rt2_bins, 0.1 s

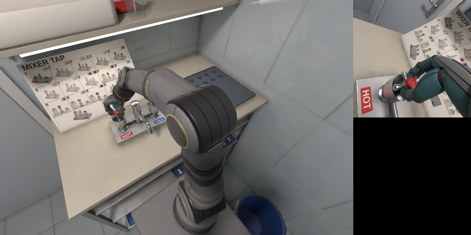R 486 75 112, 0 0 -100, 81 59 0, 22, tips 13 22 104, 20 55 105, 6 58 105. Base. Head -34 50. Camera 3 115 593, 53 -36 -76, -56 -83 0

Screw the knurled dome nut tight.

0 128 128 128 129 127 137 232 128 128 128 128 128 128 128 128 128 128 128 128 128 128
